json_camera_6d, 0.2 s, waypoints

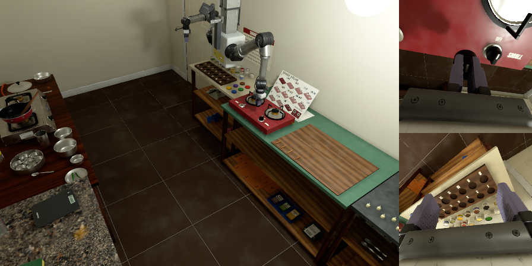R -138 -982 2840, 1 78 63, -11 -62 77, 94. L 475 -242 2202, 1 78 63, 55 52 -65, 11. Base. Camera 2165, -1 -78 -63
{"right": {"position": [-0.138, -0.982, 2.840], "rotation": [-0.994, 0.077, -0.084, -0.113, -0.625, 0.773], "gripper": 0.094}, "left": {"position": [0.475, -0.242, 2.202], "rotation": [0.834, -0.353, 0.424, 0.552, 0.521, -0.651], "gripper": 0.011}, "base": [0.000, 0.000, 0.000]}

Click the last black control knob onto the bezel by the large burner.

{"right": {"position": [-0.138, -0.981, 2.839], "rotation": [-0.994, 0.077, -0.084, -0.113, -0.624, 0.773], "gripper": 0.094}, "left": {"position": [0.475, -0.241, 2.200], "rotation": [0.834, -0.352, 0.425, 0.552, 0.521, -0.651], "gripper": 0.000}, "base": [0.007, -0.049, -0.014]}
